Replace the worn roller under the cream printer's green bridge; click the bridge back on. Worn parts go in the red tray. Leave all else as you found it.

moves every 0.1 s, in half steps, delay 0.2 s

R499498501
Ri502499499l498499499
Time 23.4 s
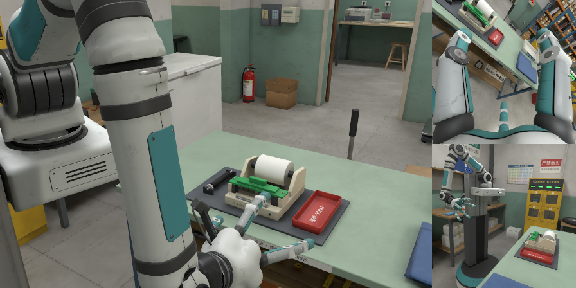C523 R518610393550535579577523441158t500410647i585472647m553573647r447573647l415472647e467491368

Ri510497495l490497495
Ri519494489l481494489
Ri518494489l482494489
Ri516495489l484495489
Ri512496490l488496490
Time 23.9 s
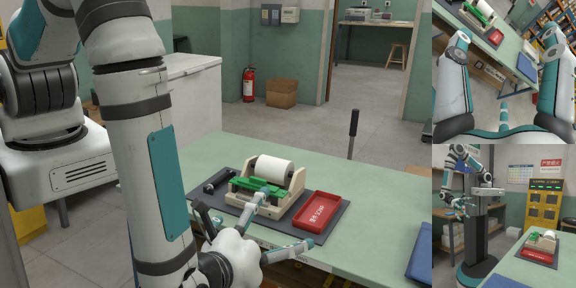C523 R517610393550535579577523441158t500410647i597468641m553573647r447573647l403468641e467491368

Ri507498494l493498494
Ri505499496l495499496
hold
R507492521486496503500t500504500m498497500r502497500
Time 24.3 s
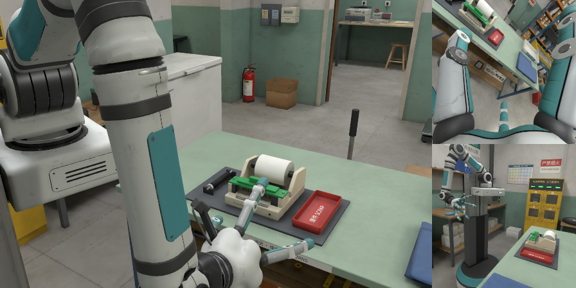C523 R517610393550535579577523441158t500410647i611464630m553573647r447573647l389464630e467491368

R516482551464490509500t500507500m496494500r504494500
R523472575449486511500t500510500m494492500r506492500
R526468587445484509500t500510500m494491500r506491500
R523464589446482505500t500509500m494491500r506491500
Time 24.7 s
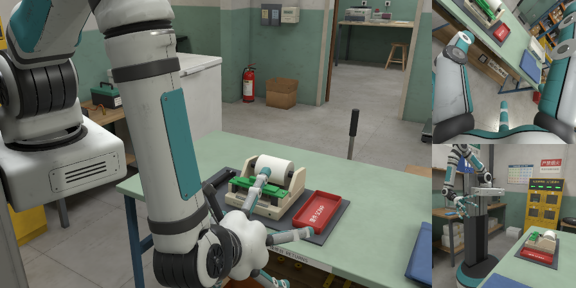C523 R520608400544550574580516442153t500415647i613464629m550568647r450568647l387464629e467483375

R520460589450478501500t500507500m494491500r506491500
R516456591456476495500t500505500m493491500r507491500
R513452596462474490500t500505500m493491500r507491500
R510450599465470487500t500506500m493491500r507491500
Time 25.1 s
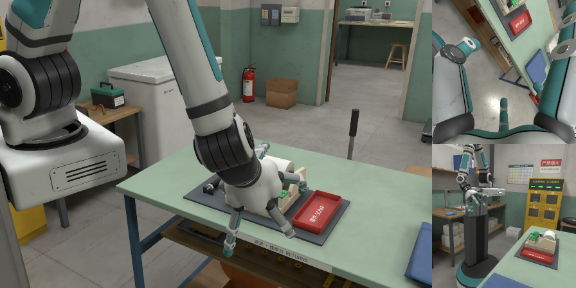C523 R525600419533577554587496452128t500427647i613464629m542558647r458558647l387464629e461464404

R510450602469466485500t500507500m494491500r507491500
R508450606473464484500t500508500m493491500r507491500
R508452609475462480500t500509500m493491500r507491500
R507452613476460478500t500509500m493491500r507491500
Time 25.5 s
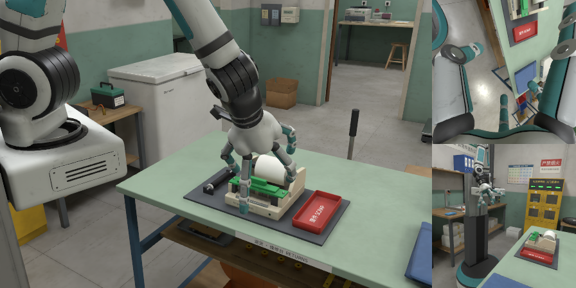C523 R527590441531586540594477477106t500434647i613464629m534547647r466547647l387464629e447456421

R504452616479458478500t500509500m493490500r507490500
R504454616482458479500t500508500m493490500r507490500
R502456615483458477500t500509500m493490500r507490500
R502454615485458479500t500510500m493490500r507490500
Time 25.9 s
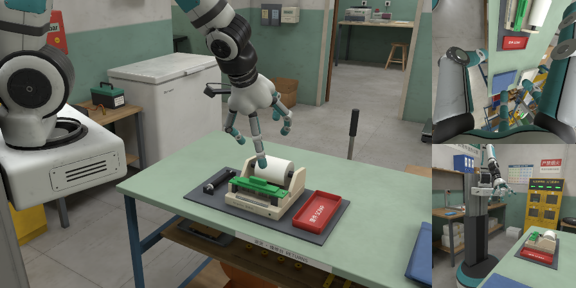C523 R528580467534588534591460512081t500445647i613464629m526536647r474536647l387464629e437454428

R501456616486458480500t500511500m493490500r507490500
R501458613488460479500t500512499m496495499r504495499
R501460610489462480500t500512499m497496499r503496499
R500462606489466483500t500511500
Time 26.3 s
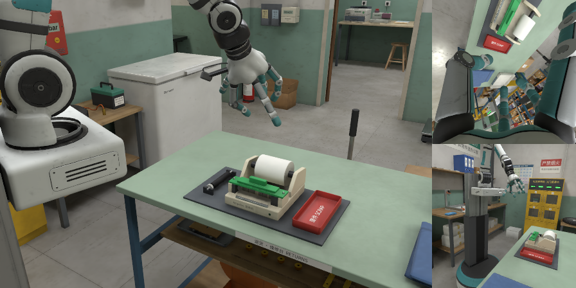C523 R529571493538586534574450544054t500457647i613464629m518525647r482525647l387464629e435453432

R498466599489470486500t500503500
R499468588490474487500t500511495i497501503m493490495r507490495l503501503
R499472576492478489500t500502500i500499500m500499500r500499500l500499500
R498480549496484493500t500503501m501501501r499501501
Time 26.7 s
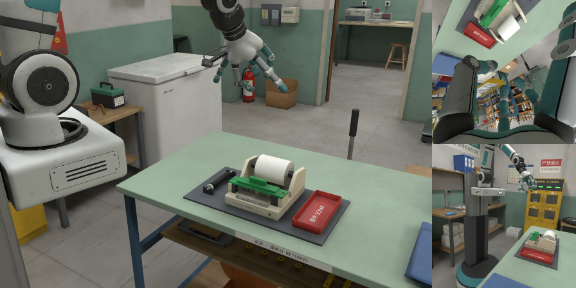C523 R529563517540584536554447565043t500467647i613464629m516523646r484523646l387464629e438455438

R498490518i501499499l499499499
R499496499501498499500t500509496i499501501m495494497r505494497l501501501
Rt500501500i500501500m500501500r499501500l500501500
hold
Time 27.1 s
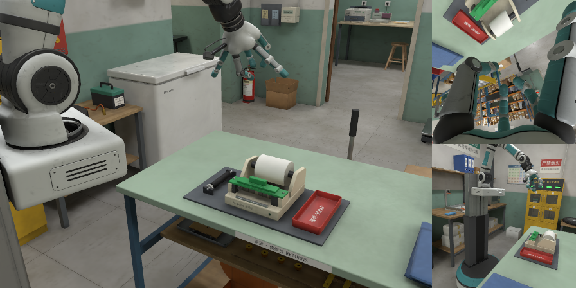C523 R529560526540584537545447572039t500472647i613463629m516522646r484522646l387463629e439456442

R500502497m503504502r497504502
R500508497e501508501
R499516496i500499500l500499500e500518500
R499522496e499528499
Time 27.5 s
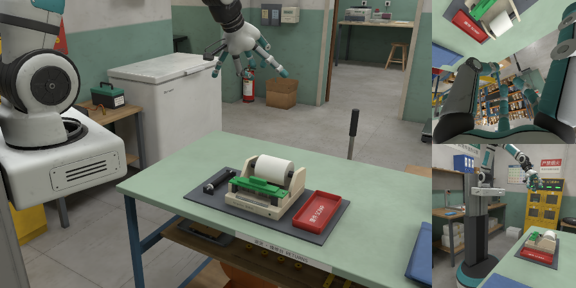C523 R529560526541584537545446572038t500473646i613464629m516522646r484522646l387464629e439456442

R499528496e499534499
R500538497e501538501
R500546497e503540503
R500546494e503542503
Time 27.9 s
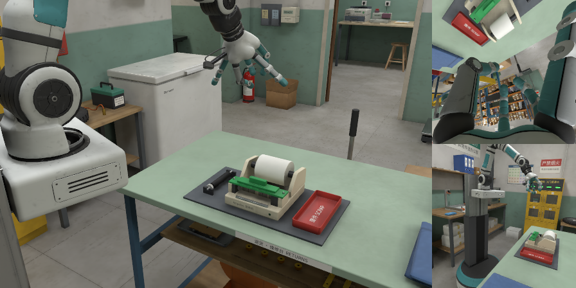C523 R529566526541584537545446572039t500472646i613463629m516522646r484522647l387463629e439461442

R500542494e501542501
R499538496e500540500
R499536499e500540500
R500538497e500540500
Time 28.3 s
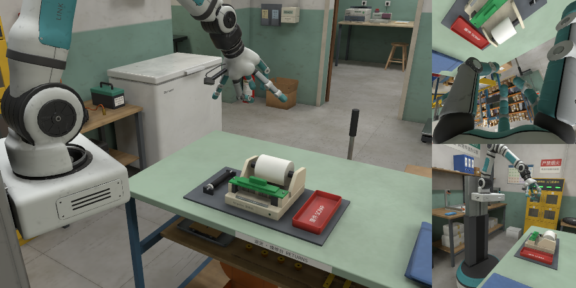C523 R529577526540584537545446572039t500472646i613463629m516522646r484522647l387463629e440470443

R500536497e500540500
R499536496e500540500
R499536496e500540500
R499540496e500540500
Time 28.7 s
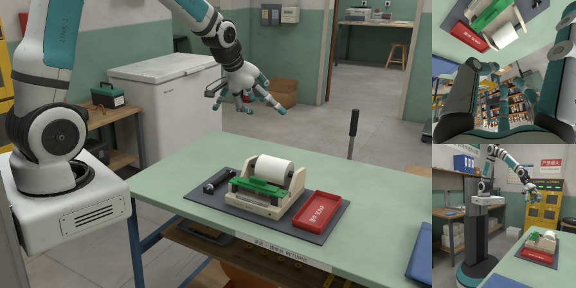C523 R529587526540584537545446572039t500472646i613463629m516522646r484522647l387463629e440481443

R500538497e500540500
R500536497e500540500
R499538496e500540500
R499538496e500540500
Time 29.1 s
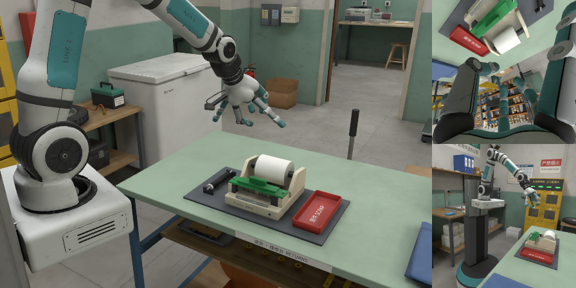C523 R529595526541583537545446572039t500472646i613463629m516522646r484522647l387463629e440488443

R500534497e500540500
R500536497e500540500
R499536496e500540500
R499538496e500540500
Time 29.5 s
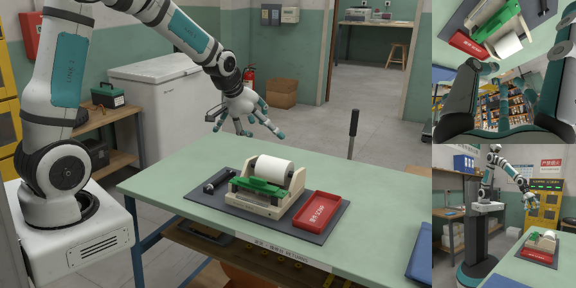C523 R529603526541583537545446572039t500472646i613463629m516522646r484522647l387463629e440497443

R500538497e500540500
R500538497e500540500
R500536497e500540500
R499538496e500540500
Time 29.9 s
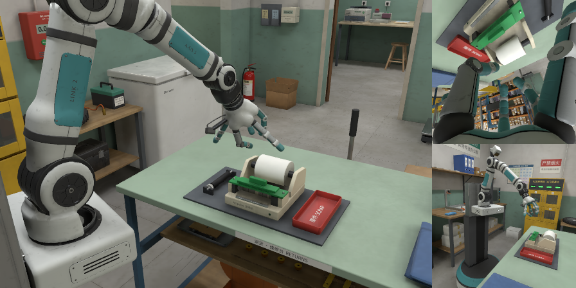C523 R529614526541584537545446572039t500472646i613463629m516522646r484522647l387463629e440508443

R499538496e500540500
R500538497e500540500
R499536499e500540500
R499536499e500540500
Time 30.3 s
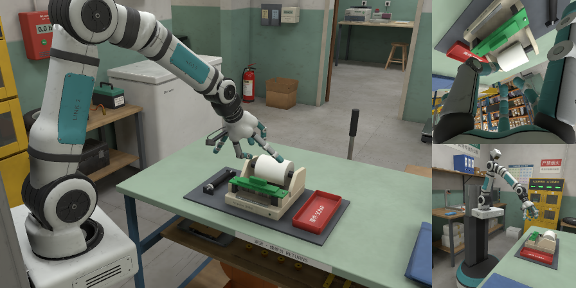C523 R529622526541583537545446572039t500472646i613463629m516522646r484522647l387463629e440517443

R499532496e499540499
R499526496e496538496
R500516497e497526497
R500506497e500512500
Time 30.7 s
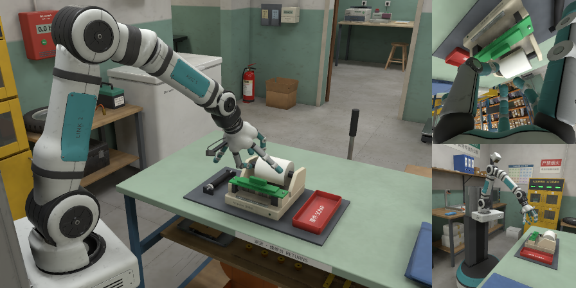C523 R529629526540584537545446572039t500472646i613463629m516522646r484522647l387463629e440523442

R500502497
hold
hold
hold
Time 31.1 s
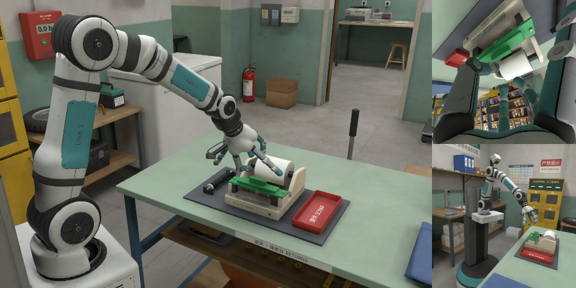C523 R529631526541583537545446572039t500472646i613463629m516522646r484522647l387463629e439527442

R501504499496500504500t500501500m499499500r501499500
R506510503490500510500t500503499m498498499r502498499
R508514506486500517500t500514493i498501502m492489494r508489494l502501502
R510516507481500521500t500502500i500501500m499498500r501498500l500501500
R513518507478500524500t500508497i499501501m496494497r504494497l501501501
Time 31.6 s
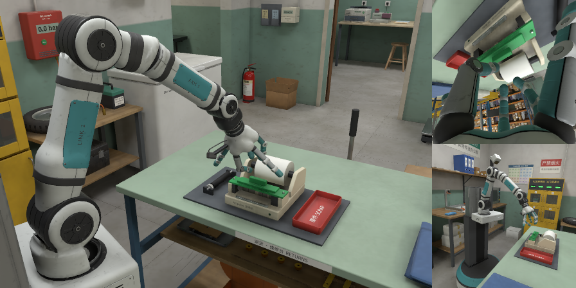C523 R529632526538586534546451574037t500473646i613463629m515521646r484521646l387463629e441528444

R513522510477500525500t500493504i501500499m503504503r497504503l499500499
R514524512477500525500t500501500i500499500m499499500r501499500l500499500
R514526512477500525500t500495503i501499499m503504503r497504503l499499499
R515530510476500526500
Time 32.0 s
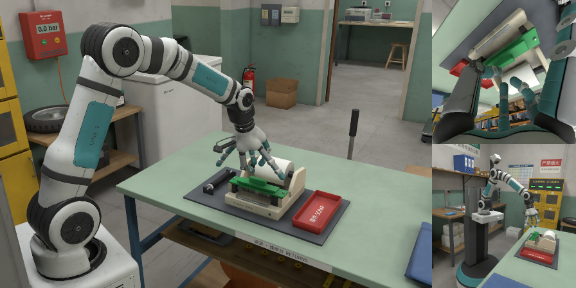C523 R531637528521596519553472580023t500481644i612464630m512516644r488516644l388464630e451533453

R513532507478500524500
R506534503487500515500
R500534497t500502500m499498500r501498500
R499524496t500505500m497495500r503495500
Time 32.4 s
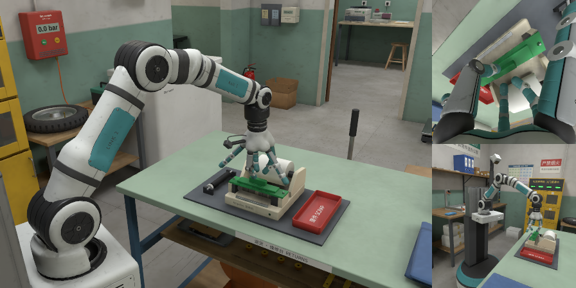C523 R534645531501600500556499583032t500476647i613463629m514519647r486520647l387463629e465546466

R499512499t500505500
R499506499t500505500m496495500r504495500
Rt500505500m496495500r504495500
Rt500505500m496495500r504495500
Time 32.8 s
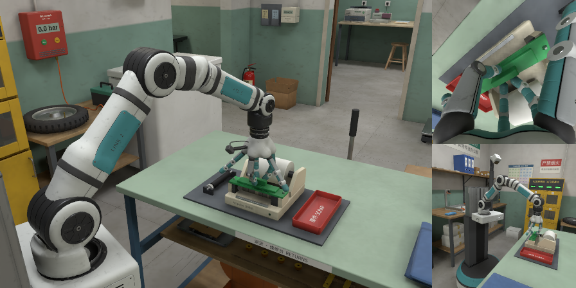C523 R534650531500600500556500583023t500481647i613463629m512516647r488516647l387463629e465547466

Rt500505500m499499499r501499499
Rt500505500
Rt500501499m498497498r503497498
Rt500516490i498501502m489484490r511484490l502501502
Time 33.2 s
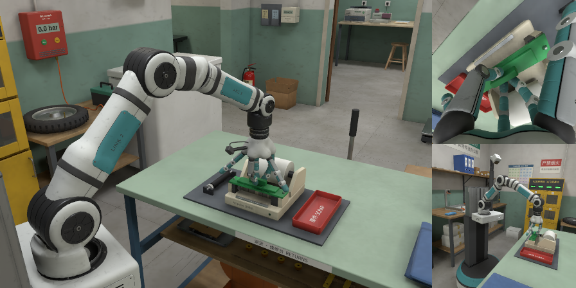C523 R534650531500600500556500583016t500486647i613463629m510513648r490513648l387463629e465547466

Rt500529476i496502504m481473478r519473478l504502504
Rt500537464i493503506m476467467r523467467l507503506
Ri493502506m478468468r522468468l507502506
Ri494502505m479468469r521468469l506502505
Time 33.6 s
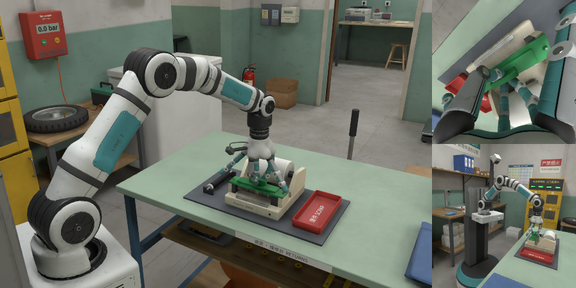C523 R534650531500600500556500583011t500488646i611464631m508512646r492512647l389464631e465547466

R500498497t500536466i494502505l506502505
R500490497i494502505r520468469l506502505
R500446497
R500400497
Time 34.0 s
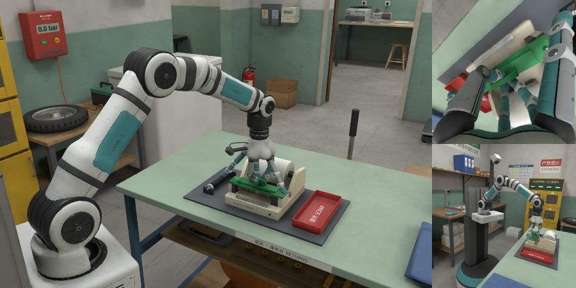C523 R534650531500600500556500583010t500489645i604466637m507512646r493512646l396466637e465547466

R499420496r521468468
R500474497
hold
hold
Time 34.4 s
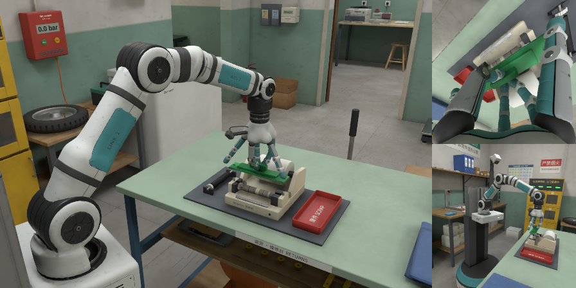C523 R534636530500600500556500583010t500489645i600468640m507512646r493512646l400468640e463544464

hold
R497496497
R497496497
R497494494
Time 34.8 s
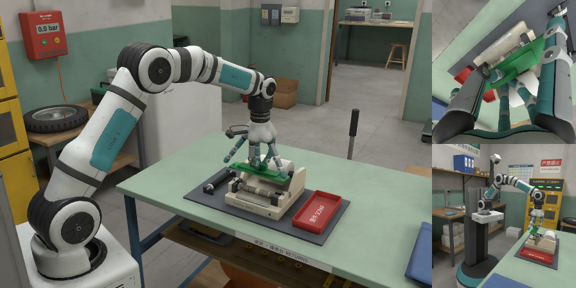C523 R534637531500600500556500583010t500489645i600468640m507512646r493512646l400468640e463544464

hold
hold
hold
R485494534519500482500
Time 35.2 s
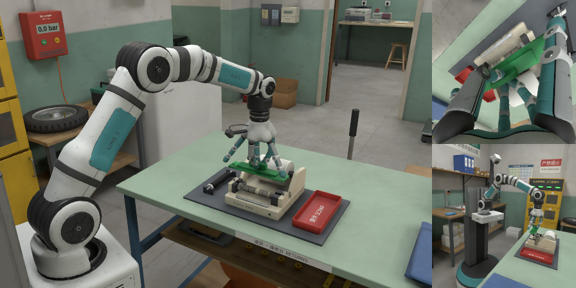C523 R534636530500600500556500583010t500489645i600468640m507512646r493512646l400468640e462544463

R468488570537500464500
R449486583544498460500
R441494580544496462500
R430502577541494471500
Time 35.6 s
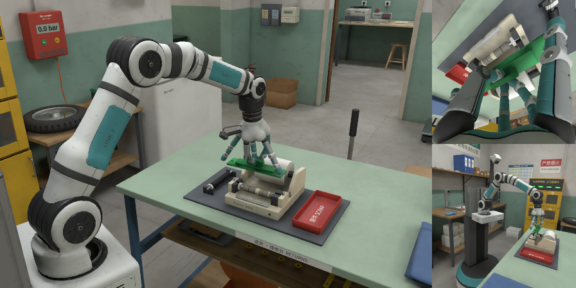C523 R531635539513598513555482581010t500489645i600468640m507512646r493512646l400468640e456539461

R418508574537494481500
R410516568528494489500
R403524564521492496500
R400530561516492502500
